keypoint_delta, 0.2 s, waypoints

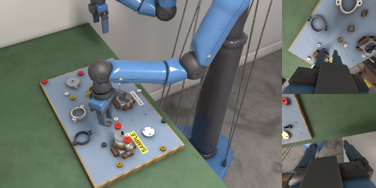R -190 854 1350, 0 100 0, -49 0 87, 94. L -127 889 790, 0 100 0, 46 0 89, 28. Base. Camera 1004, 0 70 72, 100 0 0

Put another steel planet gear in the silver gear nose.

R500500500 L489538468495500501504499497
